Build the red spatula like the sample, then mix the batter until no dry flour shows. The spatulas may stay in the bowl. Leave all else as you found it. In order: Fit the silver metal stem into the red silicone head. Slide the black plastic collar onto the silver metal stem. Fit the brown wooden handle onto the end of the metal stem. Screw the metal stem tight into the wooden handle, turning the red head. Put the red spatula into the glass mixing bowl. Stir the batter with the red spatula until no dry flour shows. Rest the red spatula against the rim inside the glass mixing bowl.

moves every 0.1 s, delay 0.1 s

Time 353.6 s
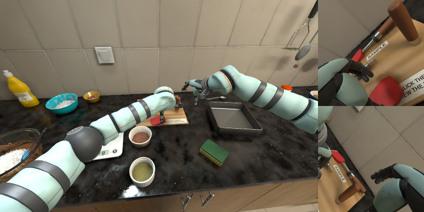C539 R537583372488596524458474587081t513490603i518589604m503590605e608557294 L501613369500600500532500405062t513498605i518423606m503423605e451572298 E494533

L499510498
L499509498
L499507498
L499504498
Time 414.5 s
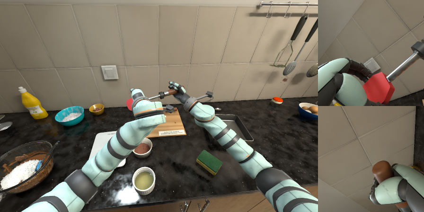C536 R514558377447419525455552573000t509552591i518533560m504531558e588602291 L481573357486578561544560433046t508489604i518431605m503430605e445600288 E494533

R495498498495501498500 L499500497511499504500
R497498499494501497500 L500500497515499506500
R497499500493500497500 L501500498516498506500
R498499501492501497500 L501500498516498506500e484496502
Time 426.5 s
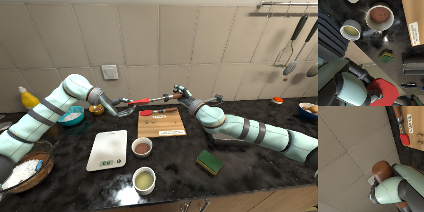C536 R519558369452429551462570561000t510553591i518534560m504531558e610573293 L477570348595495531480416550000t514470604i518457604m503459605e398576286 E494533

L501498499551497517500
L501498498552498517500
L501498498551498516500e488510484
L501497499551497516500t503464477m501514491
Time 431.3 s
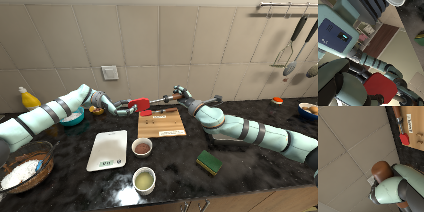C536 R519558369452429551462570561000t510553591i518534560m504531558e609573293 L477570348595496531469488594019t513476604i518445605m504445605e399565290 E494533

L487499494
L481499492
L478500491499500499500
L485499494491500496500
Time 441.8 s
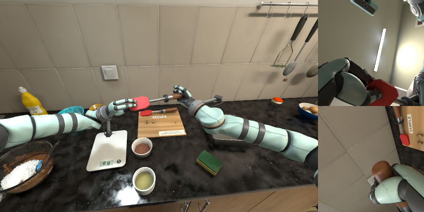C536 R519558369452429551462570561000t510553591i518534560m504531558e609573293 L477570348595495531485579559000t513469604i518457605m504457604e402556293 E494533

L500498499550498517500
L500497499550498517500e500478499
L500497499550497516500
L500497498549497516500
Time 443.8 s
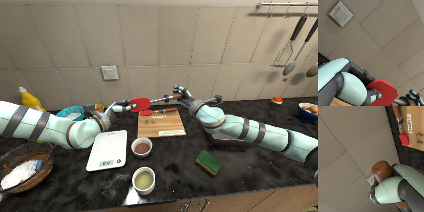C536 R519558369451429551462570561000t510553591i518534560m504531558e609573293 L478569348595496531530493405000t513469604i518457604m504457605e398523283 E494533

L501500500550497515500
L501500500550497515500e511529517
L500501500549497516500
L500501500549497516500
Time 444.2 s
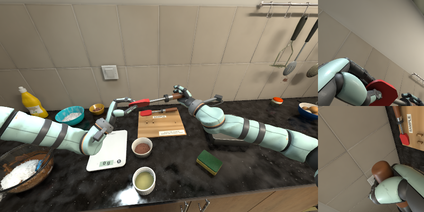C536 R519558369451429551462570561000t510553591i518534560m504531558e609573293 L478569348595496531526567430000t513469604i518457604m503457604e401537290 E494533

L499500501549498515500
L499500501549498515500e517513511
L500499500549497516500
L500499500549497516500
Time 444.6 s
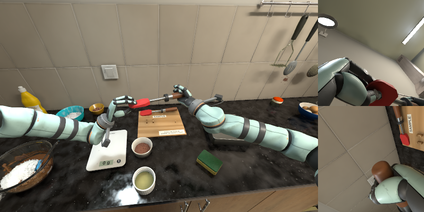C537 R519558369451429551462570561000t510553591i518534560m504531558e610573293 L478569347595495530506600497000t513469603i518457604m503457604e407543295 E494533

L500499501548497515500
L500498501541497513500
L500498500530498509500
L499498500517499505500
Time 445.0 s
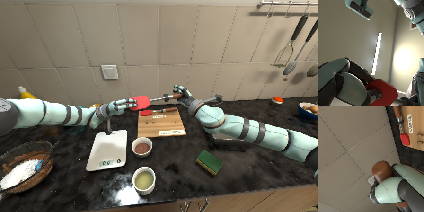C536 R519558369452429551462569561000t510553591i518534560m504531558e609573293 L478570347595496531484577562000t513469603i518457605m503457604e413542297 E494533

hold
hold
R499499499494499498500 L500498499504499501500
R498500500489499497500 L500498499508499503500
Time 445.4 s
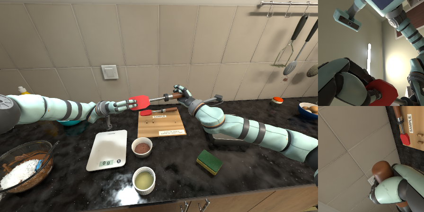C536 R519558369452429551462569561000t510553591i518534560m504531558e609573293 L478569348595495531480566573000t513469603i518457605m503457604e414541298 E494533

R498501501487500496500 L500498499509499503500
R498501501487500496500 L500498499509499503500e500502501
R498500501487499496500 L500498499510499503500t502464478m501512493
R498501500486499496500 L500498499510499503500
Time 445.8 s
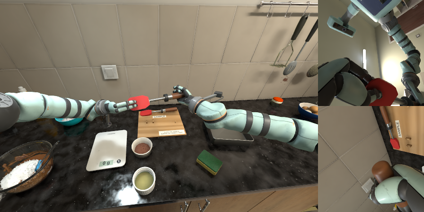C536 R519560370449441562467580549000t510553591i518534560m504531558e610562295 L478570348595496531476555580000t514469603i518456605m503458603e414540298 E494533

R499502500486500495500 L501499499509500503500e502501501
R499501500487500495500 L501498499510500503500i498527482m501509494
R498501500487500496500 L500498499510499503500e496502499
R498502500486500496500 L500498499510499503500
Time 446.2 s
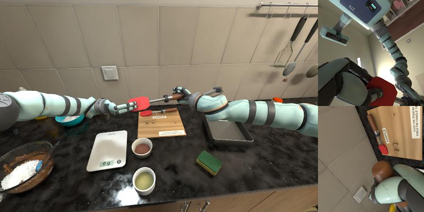C536 R518562372446457572472590533000t510553591i518534560m504531558e609549296 L478570348595495530474542587000t517469603i517455605m503460603e414539298 E494533

R498502500486500496500 L500498500510499503500t497465478i498529481m501506496e498501499
R499500499487500497500 L501497499509499503500
R499499498492499498500 L501498499506499502500t494466478i498530480m501503498
R499499498 Lt492466478m499501499
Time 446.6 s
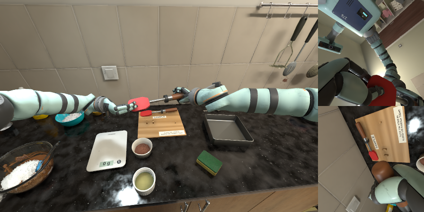C536 R518564373445474579478596516000t510553591i518534560m504532558e607538297 L478570348595495531472528592000t521467603i517454605m505463601e413539297 E494533

R499499499498500500500 Li498528483m499500500
hold
Lt491466479m500505497
L500498499501500501500t491467478i498530481
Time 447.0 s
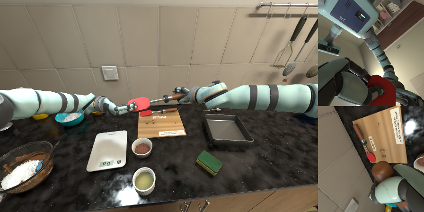C536 R518564373445476580479597514000t510553590i518534560m504531558e606536297 L478570348595495531472526592000t521467603i517454606m505463601e413539297 E494533

R498499497496500499500 L500498498503500502500
R499500498493500498500 L501498498506499502500t490467478i498529482e498501500
R499500498491500498500 L501498499507499502500
R498500498492500498500 L500498499506499502500
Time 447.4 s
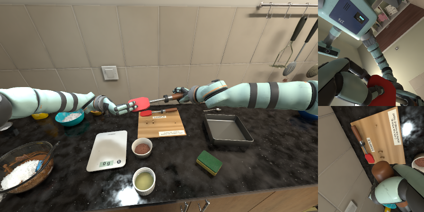C536 R518564373445481581480598510000t510553590i518534560m504531558e605533297 L478570348595495531471522593000t521467603i517454606m504465600e412538296 E494533

R498499498495500499500 L500498499504499502500
hold
R499499498498499500500
hold
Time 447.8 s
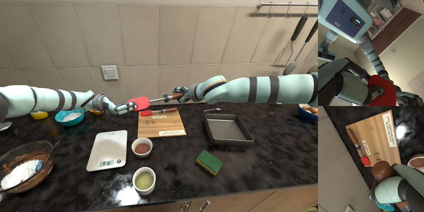C536 R518565373445487582482598504000t510553590i518534560m504531558e603529297 L478570348595495531470516594000t521467603i517453606m504466600e412536296 E494533

hold
R499500498495500499500
R499501498492500498500
R499501498491500497500
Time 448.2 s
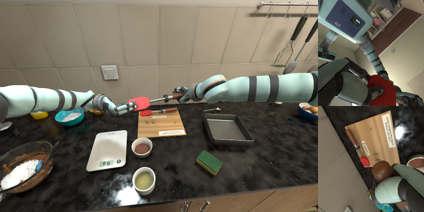C536 R518565374444489582483598501000t510553590i518534560m504531558e602528297 L478570348595496531470516594000t521467603i517453606m504466600e412536296 E494533

R499501497490500497500
R499501497490500497500
R499501498491500497500
R499501498491500498500 Lt488467479i498530481
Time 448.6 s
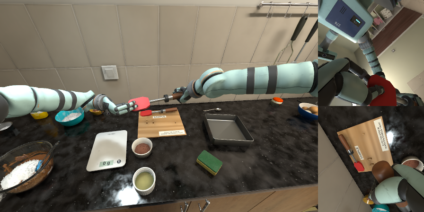C536 R518567374445502583487599489000t510553590i518534560m504531558e599522297 L478570348595495531470517594000t522466603i516453606m504467599e412537296 E494533

R499501497491500498500
R499499497493500498500
hold
hold
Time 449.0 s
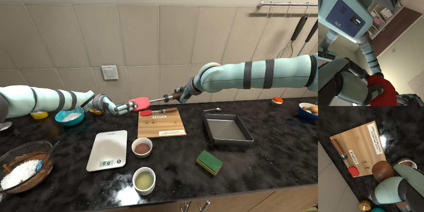C536 R518568374445512583490597479000t510553590i518534560m504531558e597520297 L478570348595495531470517594000t522466603i516453606m504467599e412537296 E494533

hold
L501499499488500496500t496483492i500517492
R499499497 L501499499473501492500t500501500i500501500
L500499500466501490500i499499500m500499500
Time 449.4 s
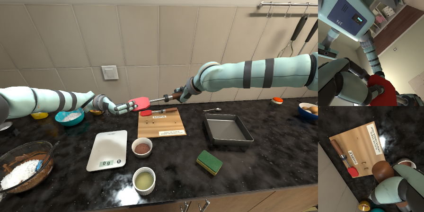C536 R518568374445513583490597479000t510553590i518534560m504531558e597520297 L478570348595495531471525592000t522466603i517453606m504467599e411539296 E494533

L500499499465501489500t499501500i499498500m500498500
L501499498467502489500i499497500m500498500
L501498498472502490500t498500499i500496500m499499499
L498498498484501494500t494506500i500492500m498488502
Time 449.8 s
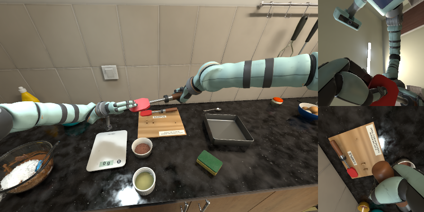C536 R518568373445514582491597478000t510553590i518534561m504532559e597520297 L478570348595496531481571568001t524471604i516452606m504463600e408547296 E494533

L494499496495500498500t490513500i501489500m497476504
R500499499500500501500 L487500494t489514500m498475504
L480498492t494507501m501486503
R500498498 L476491487497500499500t498501501i501498500m502497502
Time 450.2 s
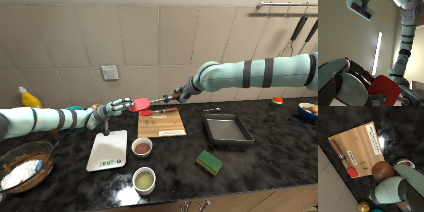C536 R518568373445513582490597478000t510553590i518534561m504531558e596520297 L474570347595495531485581557027t515481604i517441606m501443603e404549294 E494533

L474483482494500498500
L474473477491501497500t500498500e476477479
Rt504523480e499503502 L474466473488501496500e474475473
R498497496502499499500 L469470472487501495500e471482468
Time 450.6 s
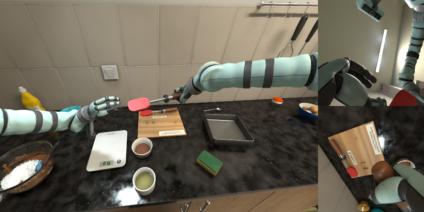C536 R518568373445513582490597478000t510553590i518534561m504531558e597520297 L463563340595496532487586549031t513483605i518439606m503439605e394542286 E494533

R495495494505497497500 L462477473487502495500e471490465
R492494493508495495500 L457482474488502496500e473493463
R489494492510493494500 L455486475488501496500e476495462
R488492490512491494500 L456487476489501496500e480496463
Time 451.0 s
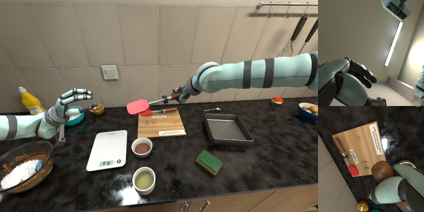C536 R516567372442510581496599485000t510553591i518534561m504531558e596519297 L447553328595496531494595531030t513482604i518439606m503440605e381535270 E494533

R487491489513491493500 L461488477490501496500
R487491489513491492500 L473490483492501497500
R487491489513491493500 L484493489495501498500
R488492490513491493500 L493496495
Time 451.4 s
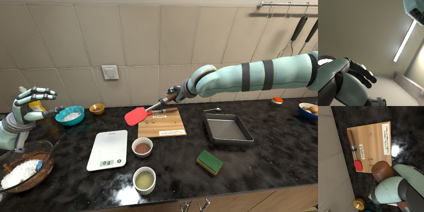C536 R510563368432502573508600505000t510553591i518534561m504531558e596518298 L430548320595496532499599516030t513482604i518439606m503440605e374533254 E494533

R488492490513490492500 L499498499
R488491490513490492500
R487490489513490493500
R487490488514491493500
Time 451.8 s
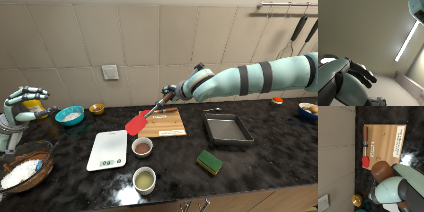C536 R503560363422497562518595527000t510553591i518534561m504531558e594518298 L428548318595495531500599514030t513482604i518439606m503440605e373533252 E494533

R487491488514491492500
R487491489513490492500
R487490490513490493500
R488490490513491493500
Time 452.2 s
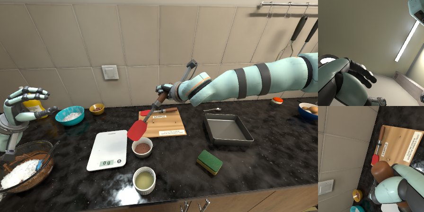C536 R497556358413496549524584549000t510553591i518534561m504531558e593518299 L428548318595495531500599515030t513482604i518439606m503440605e373533252 E494533

R488490490513491493500
R487490489513490492500
R487490489514490492500
R487490489514491493500
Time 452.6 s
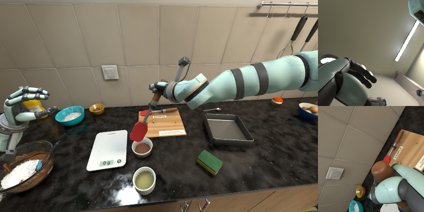C536 R490553354406498535524569569000t510553591i518534561m504531558e590517300 L428548318595495531500599515030t513482604i518439606m503440605e373533252 E494533

R487490490513491493500
R487490490513491492500
R487490490514490492500
R487490489514490492500
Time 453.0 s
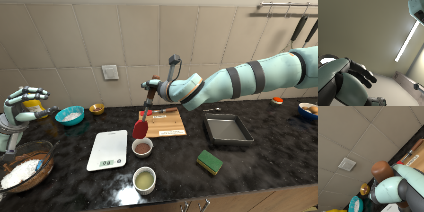C536 R484549350403503523521552583000t510553591i518534561m504531558e587515301 L428548318595495531500599515030t513482604i518439606m503440605e373533252 E494533

R487489489513491492500
R487489489513491492500
R488489490513491492500
R489491490512491493500
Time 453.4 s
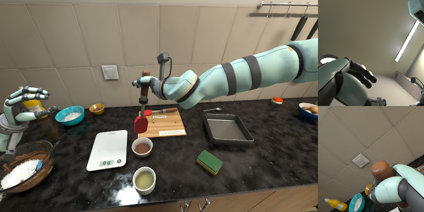C536 R477545345401513509513528595000t510553591i518534561m504531558e584512300 L428548318595495531500599515030t513482604i518439606m503440605e373533252 E494533

R490491491511492494500
R492493493509494495500
R495494494507496496500e493493498
R498496496e495494498
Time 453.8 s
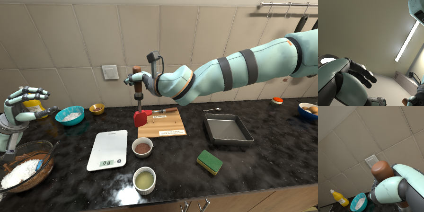C536 R472543341402522501503511599000t510553591i518534561m504531558e581509299 L428548318595495531500599515030t513482604i518439606m503440605e373533252 E494533

R500497498501499500500e497497499
Re499500500
hold
hold
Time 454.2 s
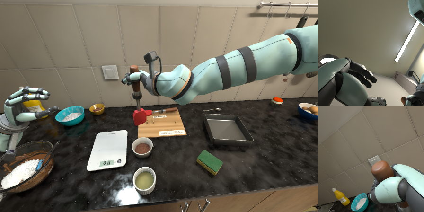C536 R471542340403523499501508600000t510553591i518534561m504531558e579507299 L428548319595495531500599515030t513482604i518439606m503440605e373533252 E494533

hold
R503499499
R504499499 L502498498
R503498499500500499500
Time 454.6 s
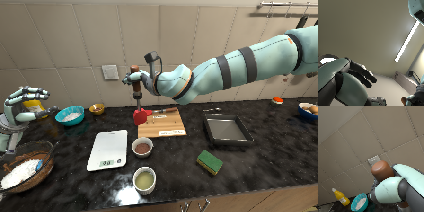C536 R471542341403523499501508600000t510553591i518534561m504531558e580508299 L428548318595495531500599515030t513482604i518439606m503440605e373533252 E494533

R502498498
L502498499
hold
hold
B499505500
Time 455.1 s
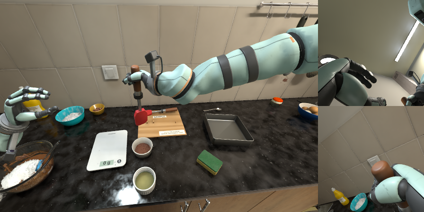C536 R472542340403524499501508600000t510553591i518534561m504531558e580507298 L428548318595495531500599515030t513482604i518439606m503440605e373533252 E494533

B498512500
B497521500
B495529500
B493536500
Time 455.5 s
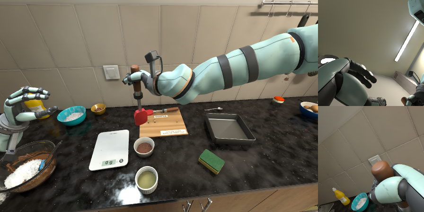C536 R471542340403523499501508600000t510553591i518534561m504531558e577507298 L428547318595496531500599514030t513482604i518439606m503440605e371533251 E494533

B492542500
B492549500
B491554500
B490558500
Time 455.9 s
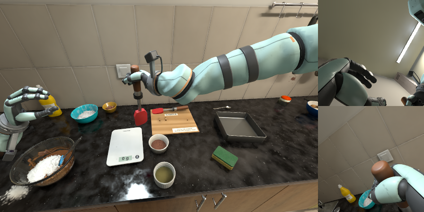C536 R471542340403524499501508600000t510553591i518534561m504531558e579507298 L428548318595495531500599515030t513482604i518439606m503440605e372533252 E494533

R499499499 B489562500
B489565500
B488567500
B488568501
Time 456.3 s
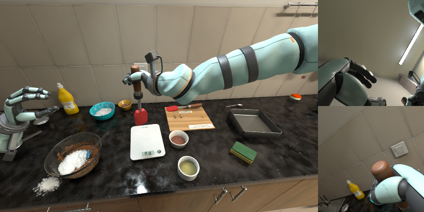C536 R472542340403524499501508600000t510553591i518534561m504531558e579507298 L428548318595495531500599515030t513482604i518439606m503440605e372533252 E494533

B488568501
B489566500
B489564500
B489561500
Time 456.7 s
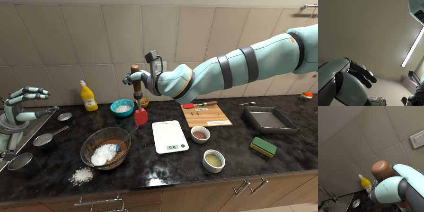C536 R472542341403524499501508600000t510553591i518534561m504531558e580507299 L428548319595495531500599515030t513482604i518439606m503440605e374533252 E494533

B490556500
B491551500
B492546500
B494540500
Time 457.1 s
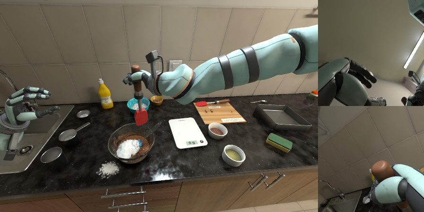C536 R472542341403524499501508600000t510553591i518534561m504531558e581507299 L429548319595495531500599515030t513482604i518439606m503440605e374533252 E494533

B495532500
B496524500
B497517500
B498509500
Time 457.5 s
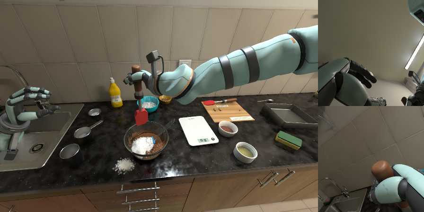C536 R473542341403524499501508600000t510553591i518534561m504531558e582507299 L429548319595495531500599515030t513482604i518439606m503440605e375533253 E494533

hold
hold
hold
hold
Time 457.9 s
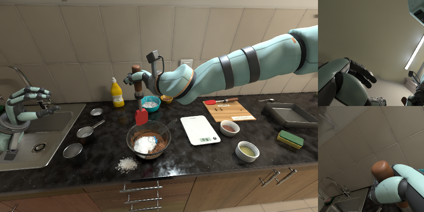C536 R472542341403524499501508600000t510553591i518534561m504531558e581507299 L429548319595495531500599515030t513482604i518439606m503440605e373533252 E494533

hold
hold
hold
hold
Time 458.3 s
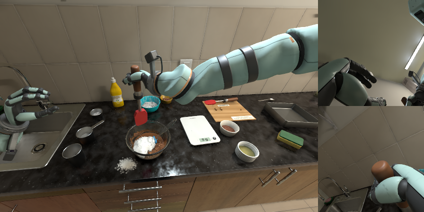C536 R472542340403524499501508600000t510553591i518534561m504531558e580507298 L428548318595495531500599515030t513482604i518439606m503440605e373533252 E494533

hold
hold
hold
hold
